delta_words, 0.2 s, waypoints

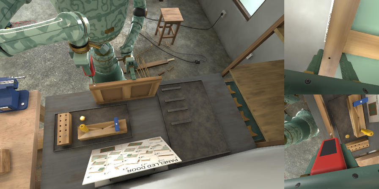R -169 546 374, 1 100 -1, 9 -1 -100, 42. L 31 730 433, 23 2 -97, 0 100 2, 39. Base. Camera 961, 10 90 43, 99 -11 0

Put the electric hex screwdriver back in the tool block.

R up 1 away 1 tipaway 0 close 9 L up 2 away 1 tipaway 0 close 10 B500500500
